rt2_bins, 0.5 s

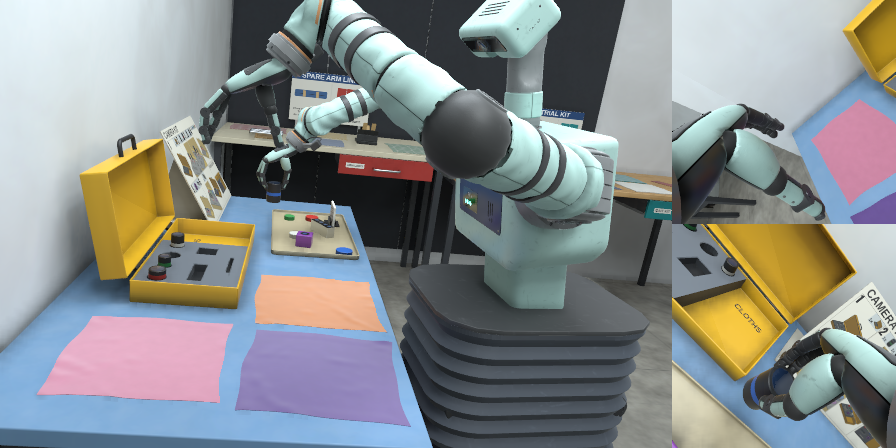R 446 -516 157, -1 0 -100, 100 -4 -1, 31, tips 12 16 104, 18 59 105, 3 60 105. L 548 153 372, 0 0 -100, -100 0 0, 81, tips 13 10 103, 18 -89 104, 3 -90 105. Base. Camera 566 955 488, -19 -94 -28, -98 17 11

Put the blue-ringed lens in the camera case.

0 178 184 128 128 128 136 204 129 129 128 128 128 128 128 128 128 128 128 128 128 128 128 0 128 128 128 128 128 128 128 128 128 128 128 128
